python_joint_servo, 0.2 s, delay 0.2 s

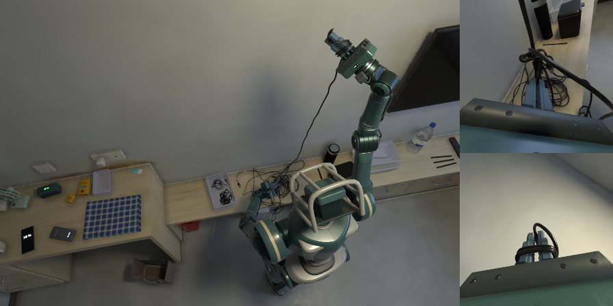R joints 153 5 -22 28 50 -63 -74, 367 -126 1363, 80 46 39, -24 -35 90, 9. L joints 31 4 -68 39 -44 26 31, 468 -85 157, 30 -83 -46, -86 -2 -52, 4. Torso joints 405. Base. Camera -215 414 1998, 48 -15 -86, -40 -91 -7
right.servo_j([2.665, 0.081, -0.388, 0.489, 0.871, -1.096, -1.299])
right.gripper.move(0.009)
left.servo_j([0.547, 0.073, -1.194, 0.687, -0.765, 0.458, 0.533])
left.gripper.move(0.004)
torso.move(0.405)
base.move(0.000, 0.000, 0.000)

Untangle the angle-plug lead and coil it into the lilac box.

right.servo_j([2.667, 0.080, -0.388, 0.486, 0.872, -1.097, -1.301])
right.gripper.move(0.000)
left.servo_j([0.536, 0.068, -1.165, 0.648, -0.754, 0.492, 0.489])
left.gripper.move(0.000)
